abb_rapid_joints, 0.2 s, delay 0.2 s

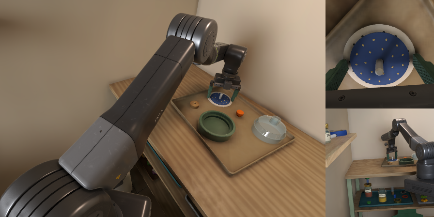R joints 25 75 29 0 76 -25, 703 -375 21, 0 0 -100, -1 -100 0, 110. Torso joints 480. Base. Camera 4 -162 520, 74 9 -67, 16 -99 5
MoveAbsJ [25.2,74.7,29.4,-0.1,75.7,-24.7], vmax, fine, tool0;
g_MoveTo 110.0;
Set_torso [480.1];
Set_base [0.0,0.0,0.0];

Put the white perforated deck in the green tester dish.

MoveAbsJ [25.2,73.9,29.3,-0.1,76.8,-24.7], vmax, fine, tool0;
g_MoveTo 70.0;
